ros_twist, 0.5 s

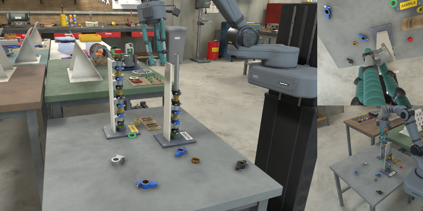R 546 -145 355, -6 21 -98, 31 -93 -22, 38. Base. Camera 1031 709 529, -47 -82 -34, -87 49 1

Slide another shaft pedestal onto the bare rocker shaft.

twist: {linear: {x: -0.128, y: -0.006, z: 0.092}, angular: {x: -0.03, y: -0.05, z: 1.77}}
gripper: {position: 0.032}
cmd_vel: {linear: {x: 0.000, y: 0.000}, angular: {z: 0.000}}
